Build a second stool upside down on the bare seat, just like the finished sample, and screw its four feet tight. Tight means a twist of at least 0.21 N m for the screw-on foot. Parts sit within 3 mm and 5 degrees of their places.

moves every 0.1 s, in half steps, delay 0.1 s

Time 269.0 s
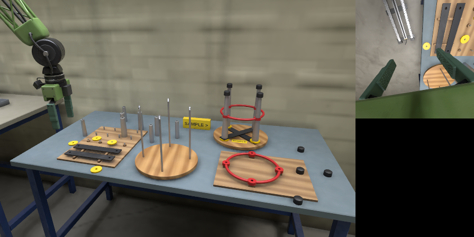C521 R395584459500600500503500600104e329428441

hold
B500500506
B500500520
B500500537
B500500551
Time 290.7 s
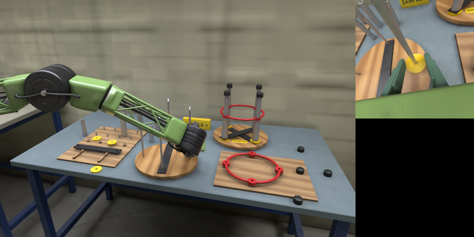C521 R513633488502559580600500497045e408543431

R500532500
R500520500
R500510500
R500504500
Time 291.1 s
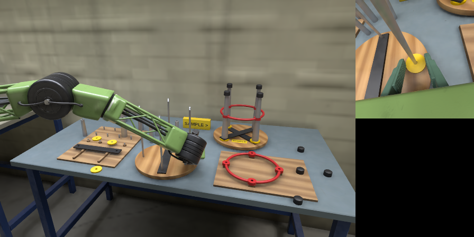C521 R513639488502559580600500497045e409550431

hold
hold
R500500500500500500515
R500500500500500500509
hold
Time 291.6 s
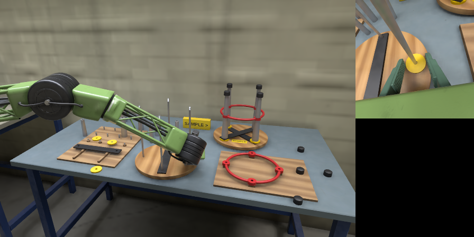C521 R513640488502559580600500497054e409550431

hold
R499488498
R499468496
R500440492
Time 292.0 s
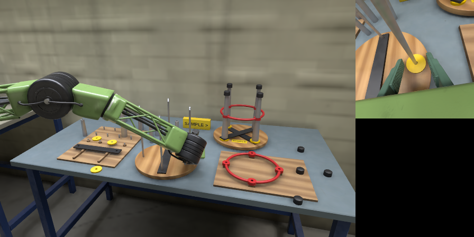C521 R513636488502559581600500497054e408547431

R499412488500498500500
R496392485500496500505
R495386483500496500500
R493386483500494500500
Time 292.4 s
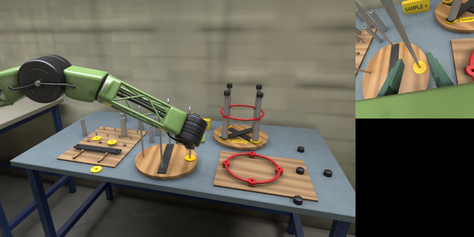C521 R512617485501559581600500499058e406536429

R489384484500494500497
R483384484500494500500
R472386483500494500500
R455400481501494502500
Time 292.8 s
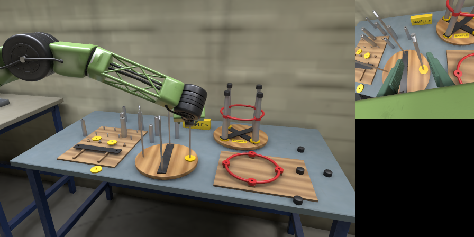C521 R509592481498559580600499503056e402520427

R433418483501494502500
R413446487500494500500
R394478492500492500500
R386510495500492500500
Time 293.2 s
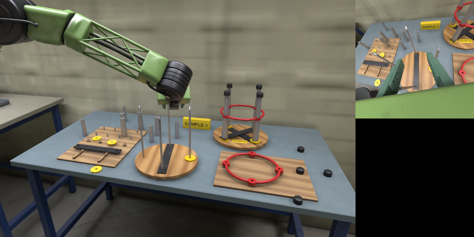C521 R493576478495559581600499507056e392496425

R387532496498492501500
R387542498499492502500
R390552500499492502500
R392558501498494501500
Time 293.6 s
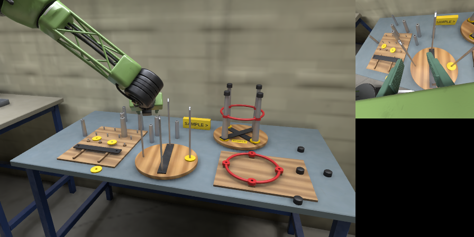C521 R468583477491559580599500512056e382478424

R395560503500494500500
R397564502501492502500
R398568500499492502500
R399570501498492501500
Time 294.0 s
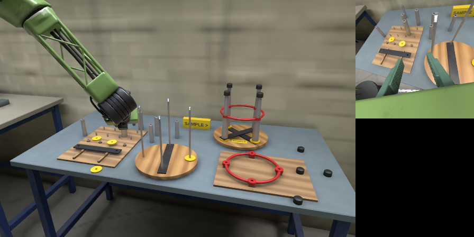C521 R445596477487558580599500516056e378472424

R401570503498492501500
R407574501498492501500
R409578503500494500500
R419584502501496502500
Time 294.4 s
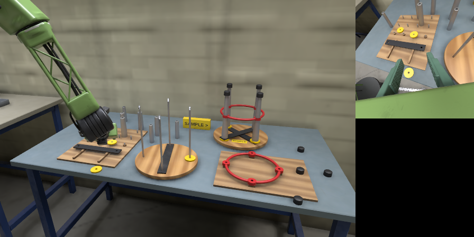C521 R421614477484559579598499521056e379474425

R434592502499496502500
R456584500498496501500
R479566500
R496540499
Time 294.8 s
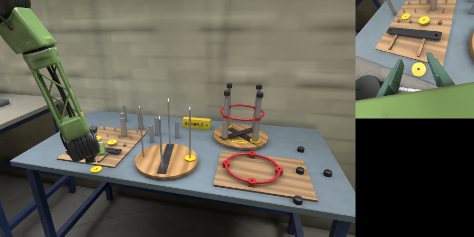C521 R411630477482559579597500523056e385482426

R500516500
hold
hold
hold
